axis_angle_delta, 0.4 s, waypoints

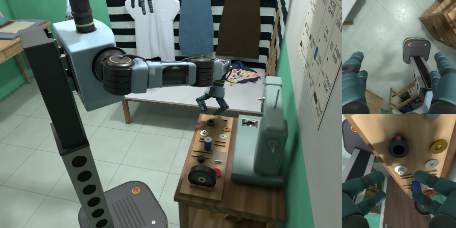R 475 -133 84, -43 -23 -88, 47 -88 0, 42, tips 19 -29 113, 19 29 113, -19 29 113, -19 -29 114. L 381 294 474, 0 0 -100, 0 -100 0, 112, tips 19 66 131, 19 -66 131, -19 -66 131, -19 66 131. Base. Camera -116 -927 819, 36 72 -59, 87 -48 -5

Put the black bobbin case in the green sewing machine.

right position: 0.0 0.0 -5.6; rotation: 0.83 0.55 0.02 0.5; gripper: 4.2; thumb: 0.0 0.0 0.0; index: 0.0 0.0 0.0; middle: 0.0 0.0 0.0; ring: 0.0 0.0 0.0
left position: 0.0 0.0 0.0; rotation: 0.62 -0.74 0.27 0.1
base: 0.0 0.0 0.0
